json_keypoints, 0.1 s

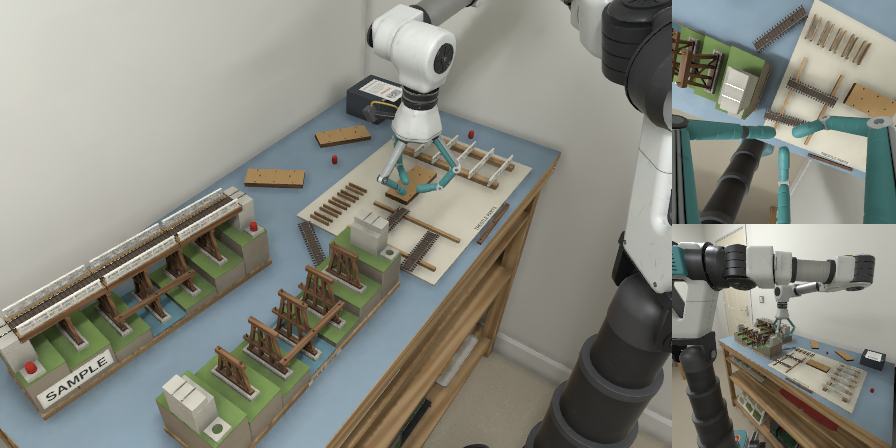R 286 -342 153, 0 0 -100, -76 -66 0, 24, tips 0 -18 168, 16 9 168, -16 9 167. Base. Camera 500 480 817, -7 -75 -66, -100 9 0
{"arm": {"points": [285.3, -341.9, 273.1, 302.5, -327.3, 153.2, 269.1, -356.2, 153.0], "thumb": [0.0, -18.5, 167.5], "index": [16.3, 9.0, 167.5], "middle": [-15.9, 9.2, 167.5]}, "base": [0.0, 0.0, 0.000]}

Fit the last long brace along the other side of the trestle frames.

{"arm": {"points": [265.1, -366.5, 250.9, 284.9, -355.6, 131.0, 246.1, -377.1, 130.8], "thumb": [0.0, -18.7, 167.6], "index": [16.6, 9.1, 167.6], "middle": [-16.1, 9.3, 167.6]}, "base": [0.0, -0.2, 0.000]}
